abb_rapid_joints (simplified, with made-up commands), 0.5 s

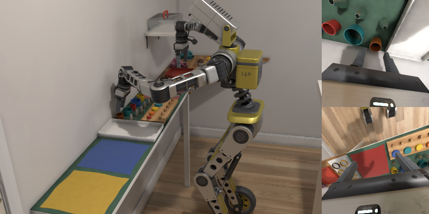R joints 109 34 -82 118 -68 98 -93, 330 -89 225, 0 0 -100, 0 100 0, 110. L joints 74 49 -71 87 69 -84 41, 552 287 72, 26 3 -97, -9 100 0, 49. Torso joints 386. Base. Camera -356 1864 856, 36 -84 -40, -93 -37 -4
T_ROB_R: MoveAbsJ [108.5,33.7,-82.3,117.7,-67.8,98.3,-93.4], v10, fine, tool0;
T_ROB_R: g_MoveTo 110.0;
T_ROB_L: MoveAbsJ [73.9,48.8,-71.2,86.9,69.0,-84.5,41.3], v10, fine, tool0;
T_ROB_L: g_MoveTo 49.0;
Set_torso [386.3];
Set_base [0.0,0.0,0.0];

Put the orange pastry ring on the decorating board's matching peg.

T_ROB_L: MoveAbsJ [70.4,47.3,-72.1,84.0,66.6,-80.0,40.5], v80, fine, tool0;
